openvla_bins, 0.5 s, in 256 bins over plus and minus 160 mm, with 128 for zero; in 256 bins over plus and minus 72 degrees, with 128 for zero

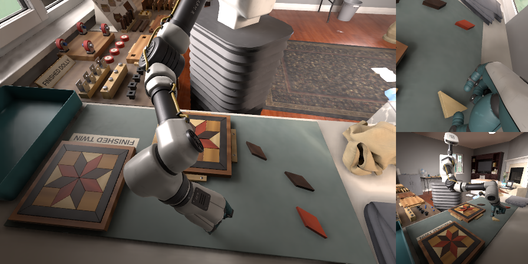R 21 201 470, -1 63 77, 96 21 -16, 23, tips 16 20 107, 17 73 107, 6 43 74, -10 40 66, -21 39 59. Base. Camera 538, 1 -64 -77

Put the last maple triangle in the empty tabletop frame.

124 142 148 128 129 129 60 128 128 128 128 128 128 128 128 128 128 128 128 128 128 128 128 128 128
